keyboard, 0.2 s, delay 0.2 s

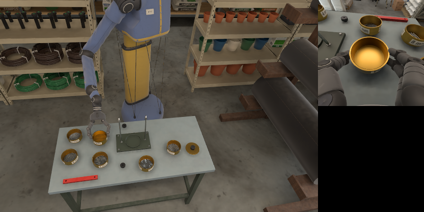R -343 1295 890, 14 59 -80, -98 -1 -18, 96, tips 0 -64 177, 15 55 178, -15 53 178. Base. Camera 1345, 5 73 68, 100 -8 0

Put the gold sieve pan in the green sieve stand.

> d40 r8 w19 e1 x15
